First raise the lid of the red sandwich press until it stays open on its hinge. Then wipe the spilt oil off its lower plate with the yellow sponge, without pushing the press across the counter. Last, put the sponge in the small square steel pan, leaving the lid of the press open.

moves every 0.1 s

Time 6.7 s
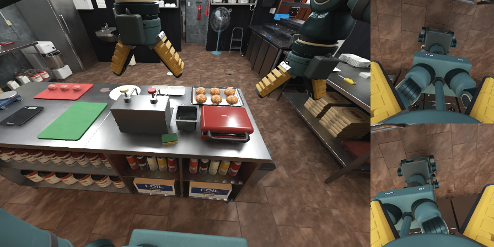C544 R563549323500600500600500493087e575517242 L481534322500600500600500493087e435516258

R500500500500500500460
R500506503501497499460
R499515508501492499460
R499526514502487498500
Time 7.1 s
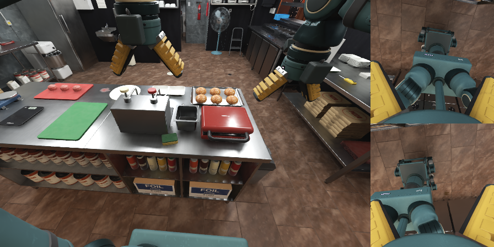C544 R562553326501600501600499500082e575517242 L481534322500600500600500493087e435516258

R499534518503483497500
R499539520503481496467
R498539521503481496500
R498539522504481496500
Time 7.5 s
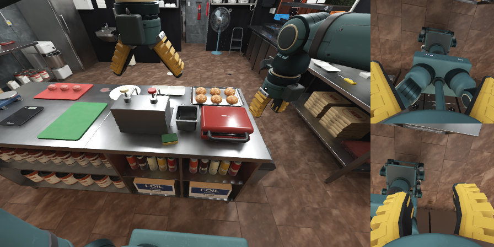C544 R562568334505600506596493526049e575518247 L481534322500600500600500493087e435516258

R498540522504480496500
R498539522504480497500
R497538522504480497500
R497539522504480496500
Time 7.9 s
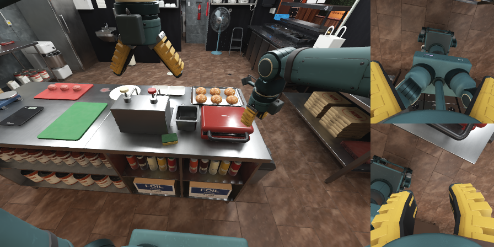C544 R561585343508599513584487552042e576519255 L481534322500600500600500493087e435516258

R498540521504480496500
R498540521504480496500
R499540521504480496500
R498539521504480496500
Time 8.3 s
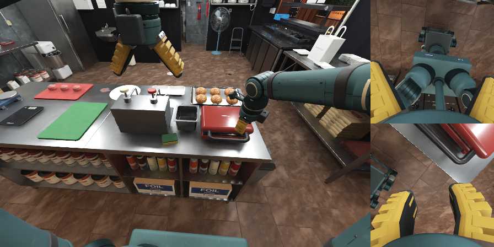C544 R560601352509598520565479573042e577522265 L481534322500600500600500493087e435516258

R498540521504480497500
R499540521503480497500
R500540520503480496500
R499540520504480496500
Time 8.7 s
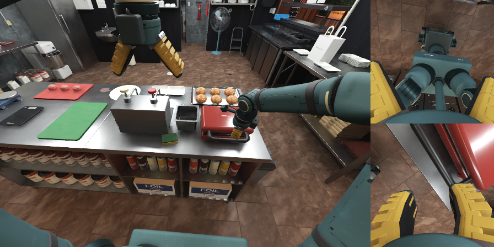C544 R559618360507596526541473587042e578528276 L481534322500600500600500493087e435516258

R499541519504480496500
R500540518504481497500
R500536516504483497500
R501530513503485497500
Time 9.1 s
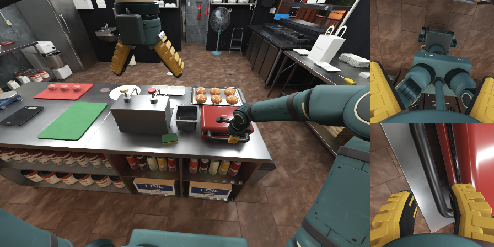C544 R559633367504595532516468593042e579535287 L481534322500600500600500493087e434516258

R501525510502488497500
R501516506502493499500
R500507503501497500500
R500501501501499500500
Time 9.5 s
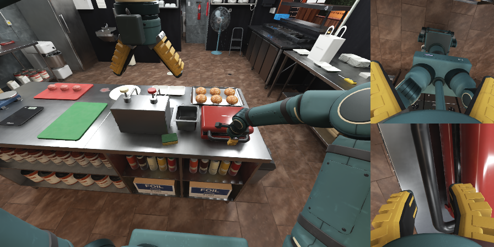C544 R559639369502594534507466594042e580539292 L481534322500600500600500493087e435516258

hold
hold
R500501500500500500494
R499508502
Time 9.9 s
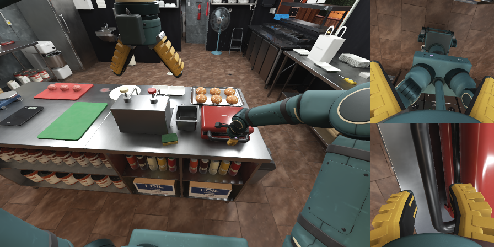C544 R559639369502594534506466594041e580539292 L481534322500600500600500493087e435516258

R499518504
R499528508500501500500
R500532510
R500527509
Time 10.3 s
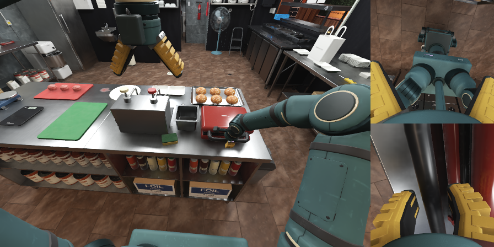C544 R559651373503594534507466594038e578544298 L481534322500600500600500493087e435516258

R500519507
R500509504500500500500
hold
hold
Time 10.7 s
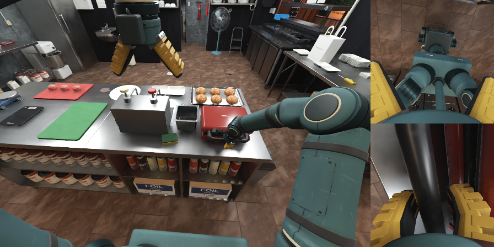C544 R559654374502594534507466594038e577547302 L481534322500600500600500493087e435516258

R500500500500500500474
hold
R500500500
hold
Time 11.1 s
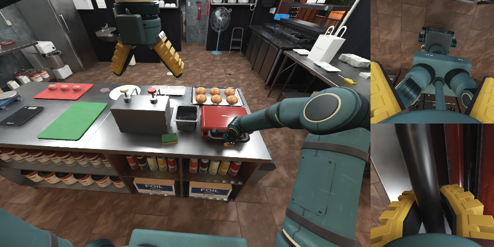C544 R559654374502594534507466594014e577547302 L481534322500600500600500493087e435516258

hold
hold
hold
hold
